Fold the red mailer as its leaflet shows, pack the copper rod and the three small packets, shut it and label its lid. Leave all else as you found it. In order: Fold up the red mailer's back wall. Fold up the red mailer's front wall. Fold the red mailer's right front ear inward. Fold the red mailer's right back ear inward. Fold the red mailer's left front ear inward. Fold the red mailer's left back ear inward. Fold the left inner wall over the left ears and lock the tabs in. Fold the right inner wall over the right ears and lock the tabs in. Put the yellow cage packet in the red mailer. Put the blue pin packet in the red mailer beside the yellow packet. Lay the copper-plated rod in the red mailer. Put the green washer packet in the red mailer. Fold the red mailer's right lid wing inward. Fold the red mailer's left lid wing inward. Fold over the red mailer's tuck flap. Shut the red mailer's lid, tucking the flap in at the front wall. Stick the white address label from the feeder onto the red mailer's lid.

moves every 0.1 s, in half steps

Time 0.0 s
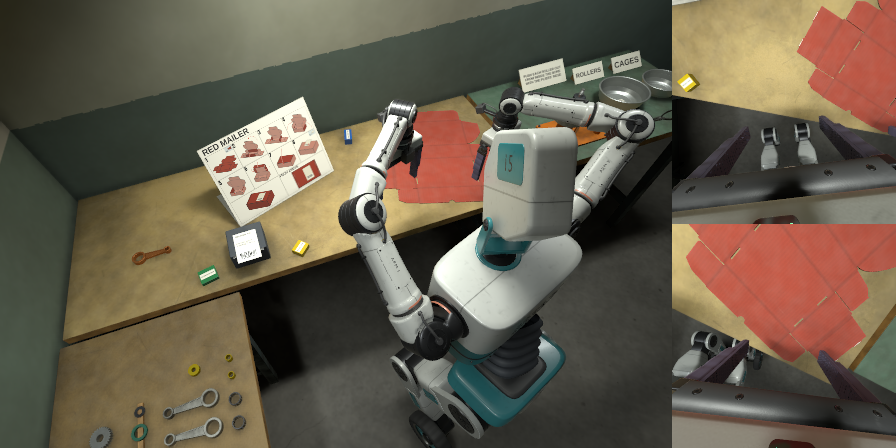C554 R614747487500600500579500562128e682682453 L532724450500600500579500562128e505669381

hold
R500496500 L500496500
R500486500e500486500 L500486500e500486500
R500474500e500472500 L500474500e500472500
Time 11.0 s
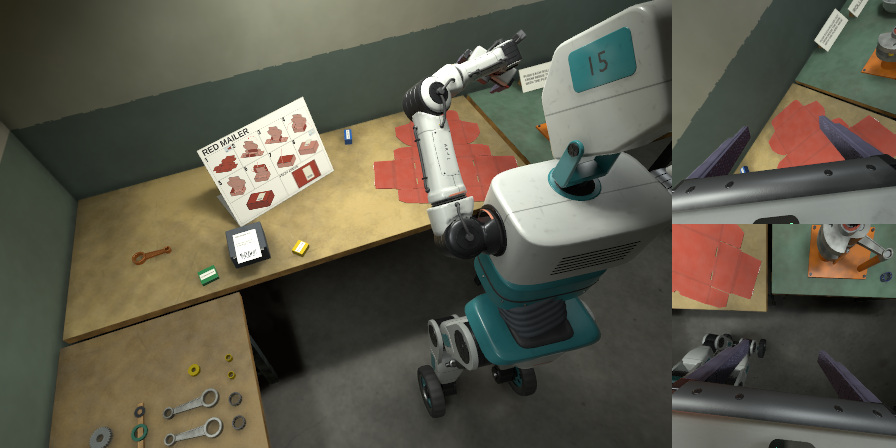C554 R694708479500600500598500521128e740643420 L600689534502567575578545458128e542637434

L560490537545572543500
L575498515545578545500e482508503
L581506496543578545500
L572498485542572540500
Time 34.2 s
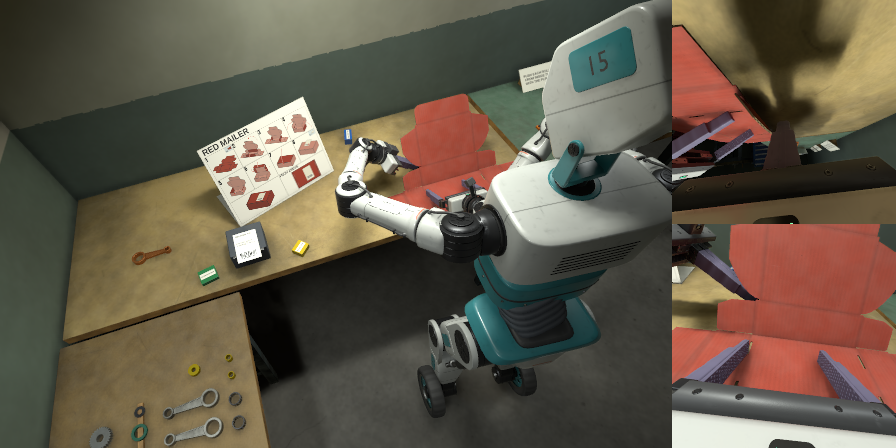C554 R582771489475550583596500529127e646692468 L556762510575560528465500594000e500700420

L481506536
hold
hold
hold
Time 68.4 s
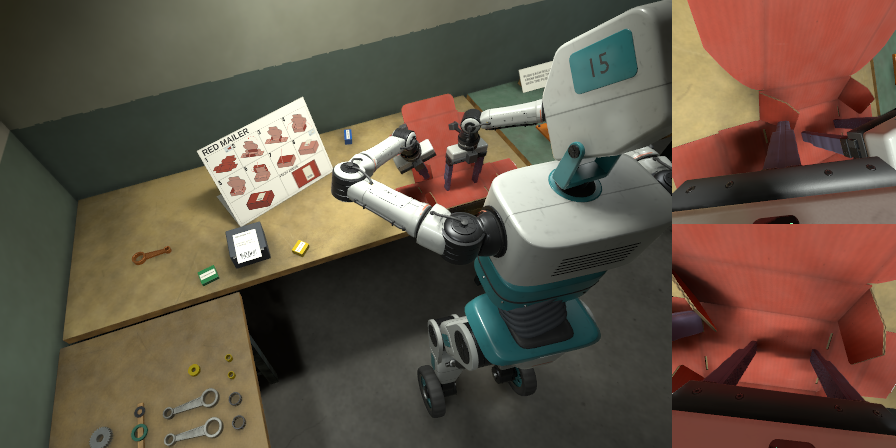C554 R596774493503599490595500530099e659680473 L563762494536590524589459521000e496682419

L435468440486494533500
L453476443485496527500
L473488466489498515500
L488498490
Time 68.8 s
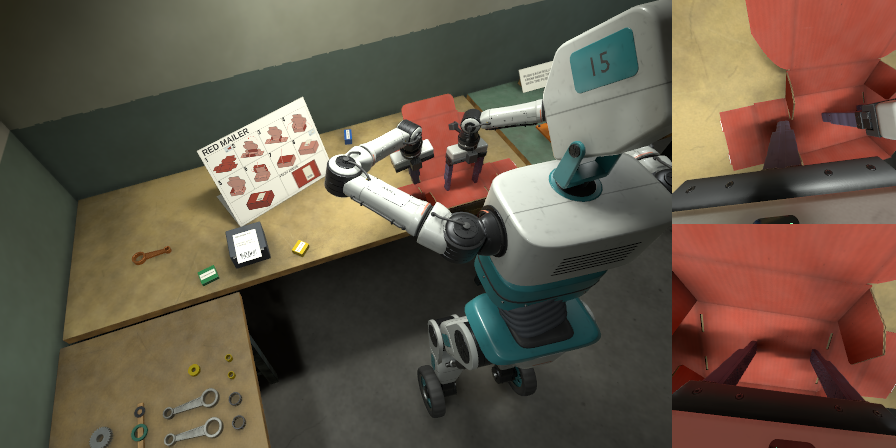C554 R596774493503599490595500530099e659680473 L553756483517597517594478527000e494674416

hold
hold
hold
L480508492494500505500
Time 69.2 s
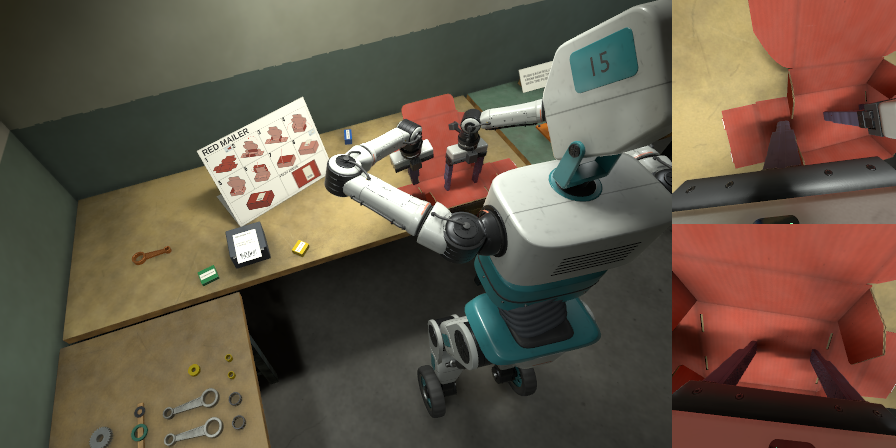C554 R596774493503599490595500530099e659680473 L552756483517597516594479527000e494674416

L457514478491500508500
L436520470491500510500
L423522464488500511500
L418524460486498512500e482496469
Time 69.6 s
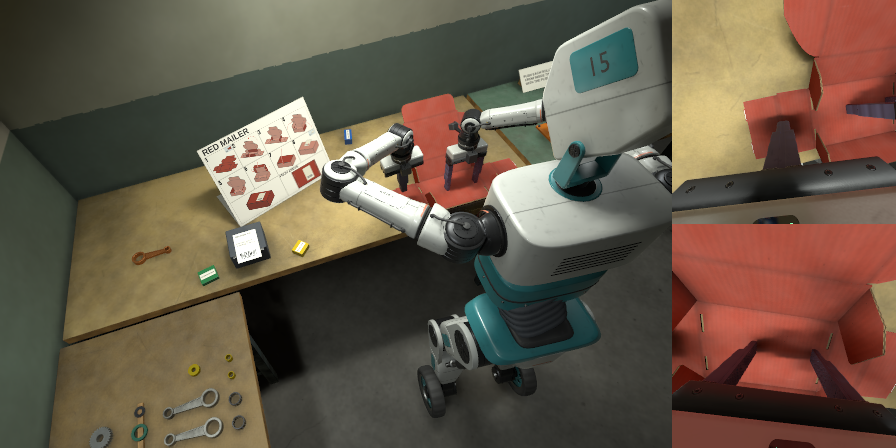C554 R596774493503599490595500530099e659680473 L540759476510599510595488528000e491674411

L418526460487498515500
L427532465488500513500
L437542472491500510500
L453550481494500506500
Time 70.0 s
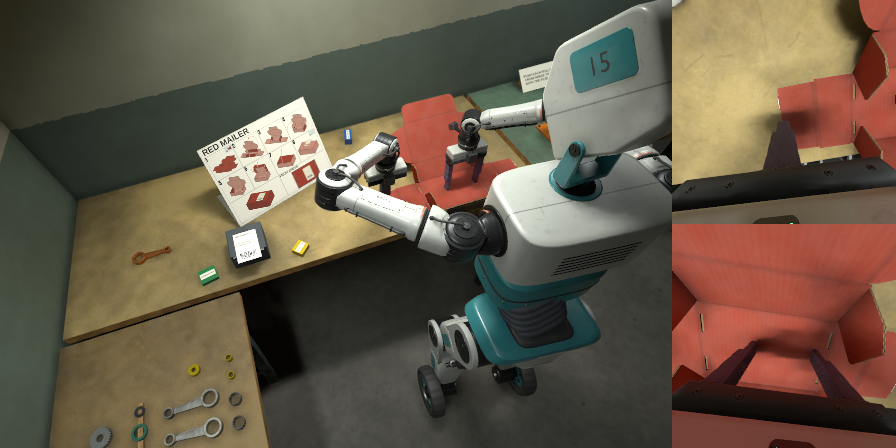C554 R596774493503599490595500530099e659680473 L524766468501600501596498530000e488675405

L471552491
L486544498
L497528503
L505514506
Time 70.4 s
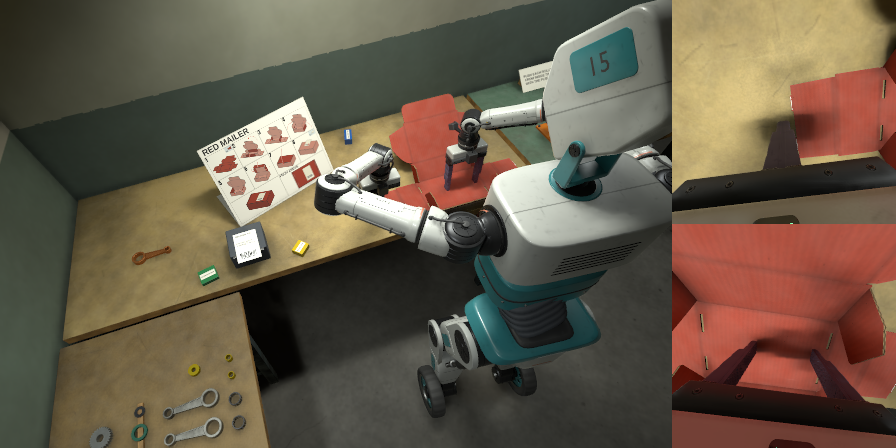C554 R596774493503599490595500530099e659680473 L520774466500600500596500529000e488679405

L511506505
L515502507
L515502507
L508498507
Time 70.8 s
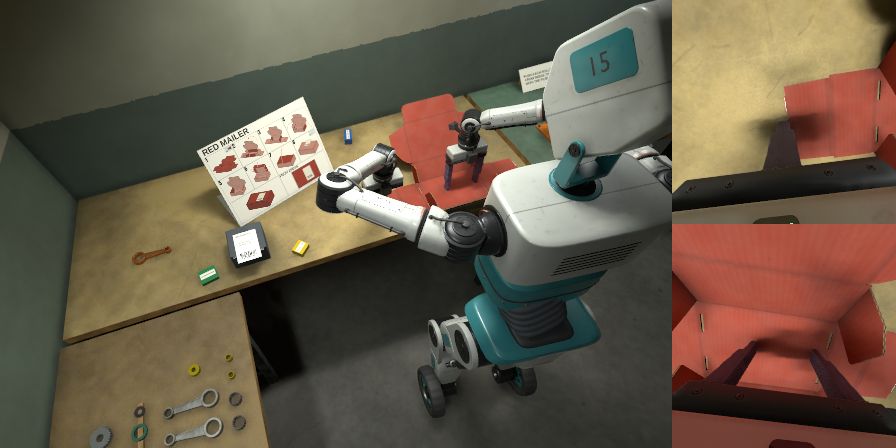C554 R596774493503599490595500530099e659680473 L523775467500600500596500530000e488679407

L505494506
L505490506
L505486506
L508480507
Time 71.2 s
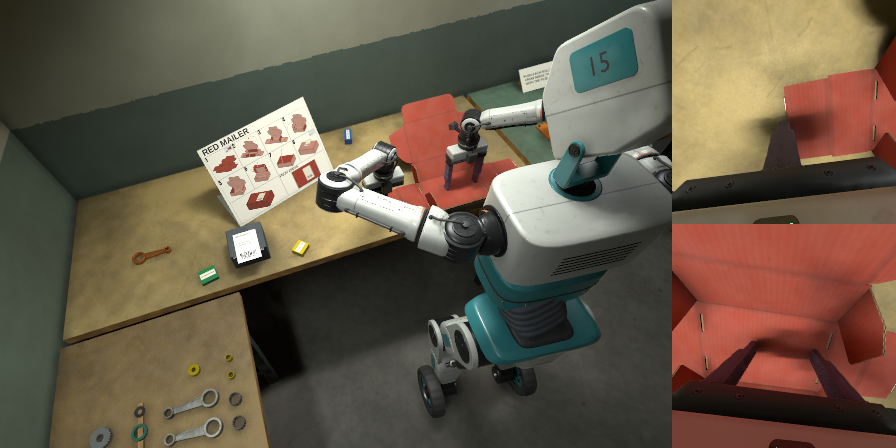C554 R596774493503599490595500530099e659680473 L523773467499600500596501530000e488678407

L514472509
L522466511
L529464513e507478511
L538466514502500494500
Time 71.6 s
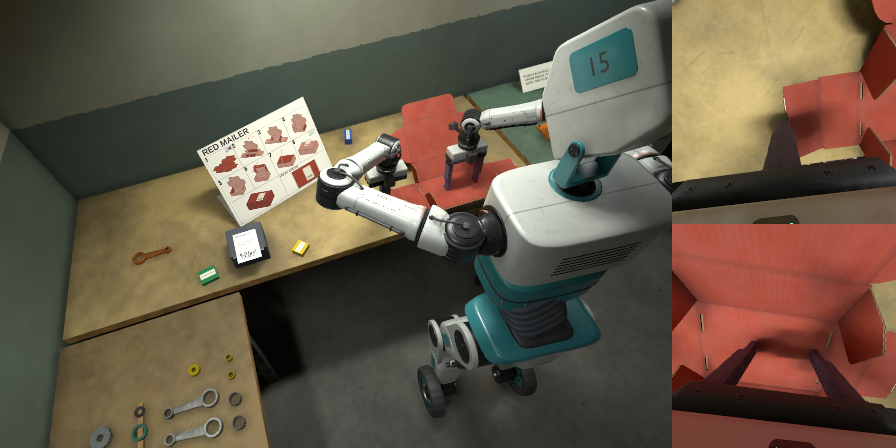C554 R596774493503599490595500530098e659680473 L525766468499600500595501530000e489675408

L543472516504500489500
L550490514506500475500
R501526496496500499500 L555508513510500461500
L547532510510502461500
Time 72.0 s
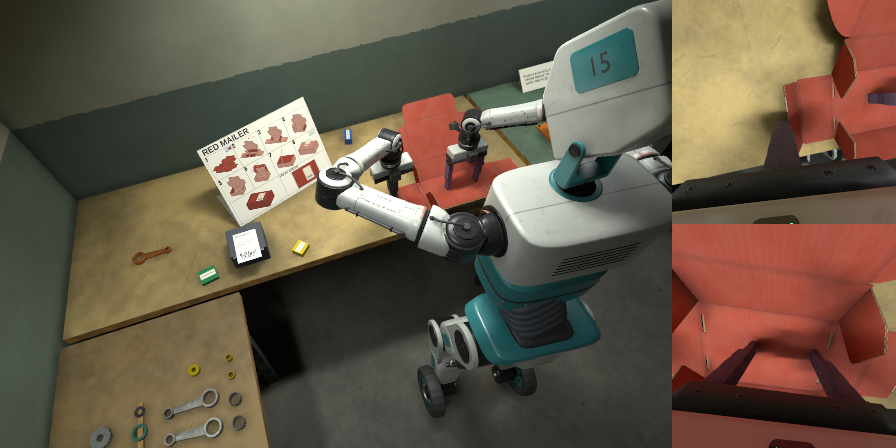C554 R597774494503599490595500530099e659680473 L535762470514599504594485530000e488675406

L528538511509500469500
L518540510509500478500
L510536507507500485500
L511510505507500498500
